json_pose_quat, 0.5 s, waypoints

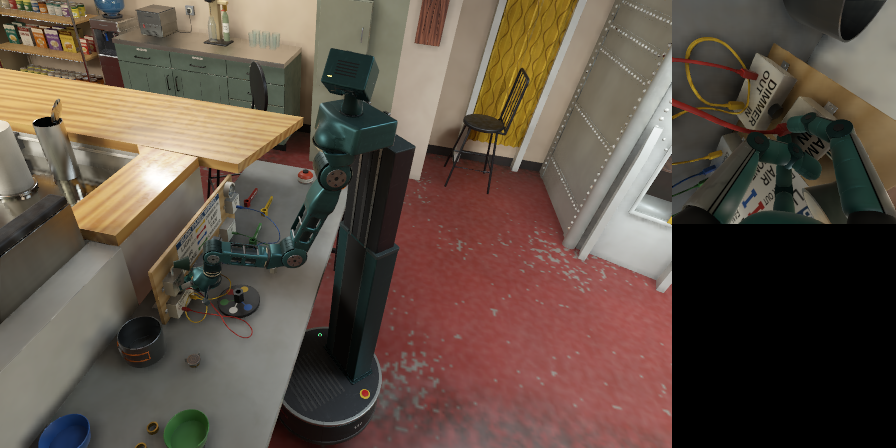R 518 -227 146, 51 -55 -66, 46 -47 75, 21, tips 0 29 106, 11 6 147, -12 7 147. Base. Camera 733 875 1269, -49 -62 -61, -82 57 8
{"arm": {"position": [0.518, -0.227, 0.146], "rotation": [0.384, 0.845, 0.341, 0.149], "gripper": 0.021, "thumb": [0.000, 0.029, 0.106], "index": [0.011, 0.006, 0.147], "middle": [-0.012, 0.007, 0.147]}, "base": [0.000, 0.000, 0.000]}

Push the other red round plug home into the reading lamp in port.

{"arm": {"gripper": 0.031, "thumb": [0.000, 0.029, 0.104], "index": [0.018, 0.010, 0.146], "middle": [-0.019, 0.011, 0.146]}, "base": [0.000, 0.000, 0.001]}
